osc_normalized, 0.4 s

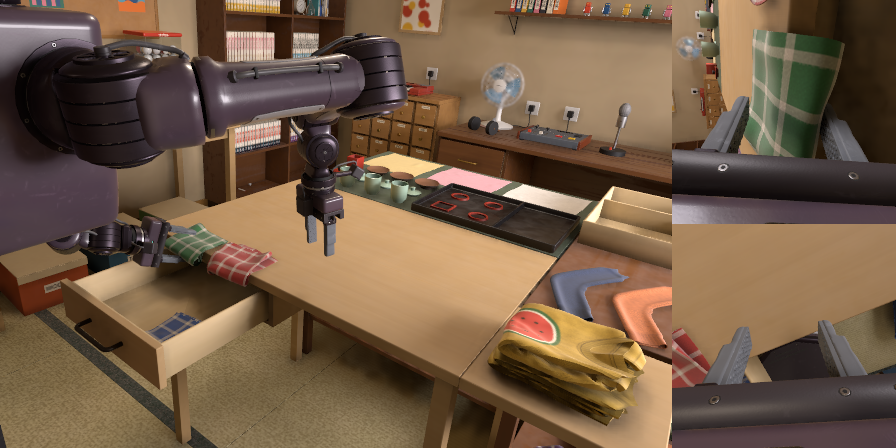R 534 -150 892, 8 -3 -100, -34 -94 0, 59. L 476 227 779, 92 -14 -37, -37 0 -93, 61. Base. Camera -202 -709 1332, 75 53 -39, 60 -80 6

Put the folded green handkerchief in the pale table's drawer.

[0.000, 0.000, 0.000, 0.000, 0.000, 0.000, -0.08, -0.032, -0.001, 0.021, 0.000, 0.000, 0.000, 0.04, 0.000, 0.000, 0.000]
